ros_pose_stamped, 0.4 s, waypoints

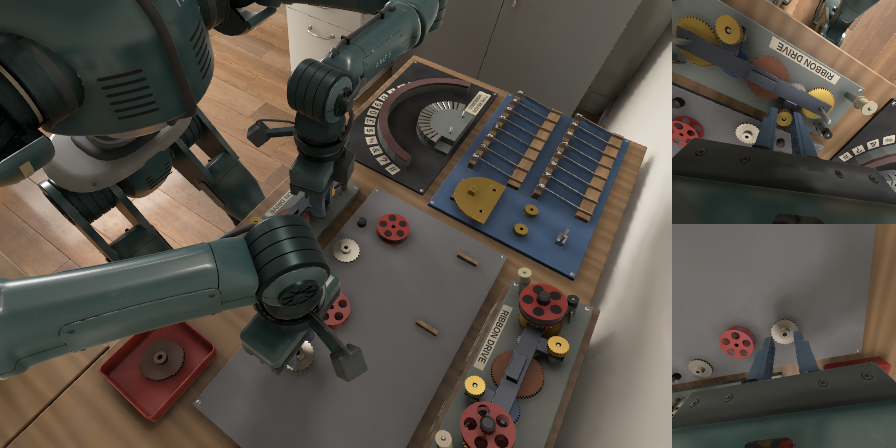R 473 -164 41, -1 0 -100, 0 -100 0, 28. L 365 40 37, 0 1 -100, -24 97 1, 20. Base. Camera 604 -290 550, -31 49 -81, 82 57 2
right_pose: {position: {x: 0.4734, y: -0.1638, z: 0.0413}, orientation: {x: -1.000, y: 0.001, z: 0.004, w: 0.001}}
right_gripper: {position: 0.0277}
left_pose: {position: {x: 0.3649, y: 0.0400, z: 0.0369}, orientation: {x: -0.119, y: 0.993, z: 0.003, w: 0.002}}
left_gripper: {position: 0.0197}
base: {forward: 0.0000, left: 0.0000, turn_left: 0.000}

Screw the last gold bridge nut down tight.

right_pose: {position: {x: 0.4731, y: -0.1636, z: 0.0416}, orientation: {x: -1.000, y: 0.001, z: 0.004, w: 0.001}}
left_pose: {position: {x: 0.3631, y: 0.0394, z: 0.0369}, orientation: {x: 0.107, y: 0.994, z: 0.001, w: -0.002}}
left_gripper: {position: 0.0000}
base: {forward: -0.0002, left: 0.0001, turn_left: 0.000}
